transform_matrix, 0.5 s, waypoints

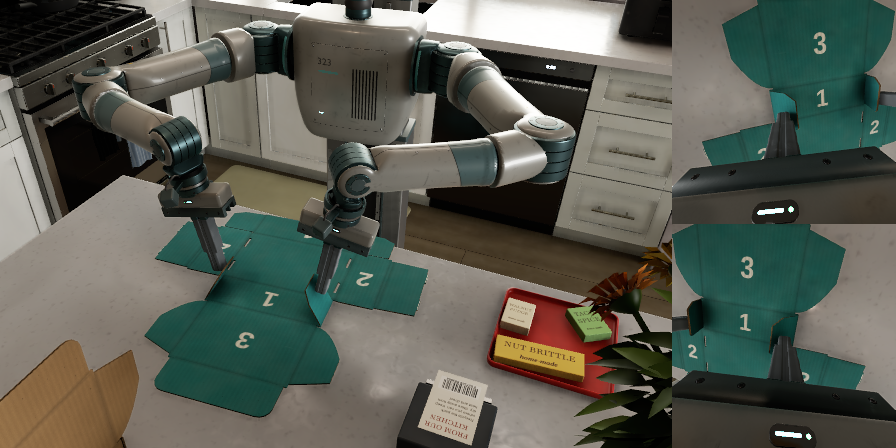R 642 -105 59, 0 20 -98, 0 -98 -20, 0. L 642 107 59, 0 -21 -98, 0 -98 21, 0. Base. Camera 1457 385 808, -78 -24 -58, -30 95 1
right matrix: 1.000 -0.004 0.004 0.642 -0.005 -0.980 0.200 -0.105 0.003 -0.200 -0.980 0.059; gripper: 0.000
left matrix: 1.000 -0.002 0.002 0.642 -0.002 -0.979 -0.205 0.107 0.003 0.205 -0.979 0.059; gripper: 0.000
base: 0.000 0.000 0.000

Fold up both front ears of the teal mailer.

right matrix: 1.000 -0.006 -0.003 0.546 -0.006 -0.995 0.097 -0.176 -0.003 -0.097 -0.995 0.060
left matrix: 1.000 0.000 -0.003 0.547 -0.001 -0.995 -0.096 0.179 -0.003 0.096 -0.995 0.060
